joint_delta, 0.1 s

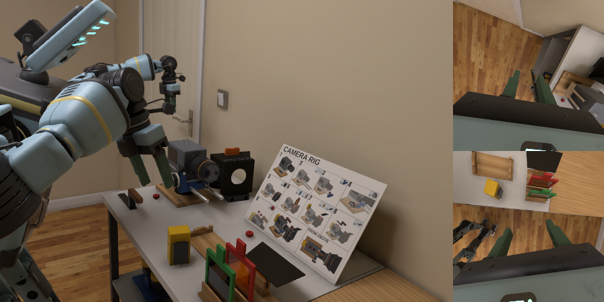R joints 119 73 -69 130 -84 102 16, 386 -327 1171, 34 -1 -94, 62 -75 23, 70. L joints 144 70 -116 62 -84 97 18, 468 641 1137, 8 2 -100, 46 -89 1, 35. Torso joints 469. Base. Camera 372 -1090 1474, 20 94 -29, 98 -19 6

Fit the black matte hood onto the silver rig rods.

R500501500500500499499500 L500500500501499500501500 B513472478
